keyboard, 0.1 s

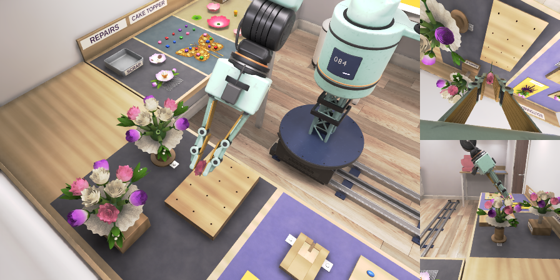R -22 591 419, -41 79 -45, 87 19 -45, 21. Camera 778, -1 77 64, 100 1 0

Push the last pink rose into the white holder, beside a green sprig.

> a6 r7 w1 i3 q3 x4
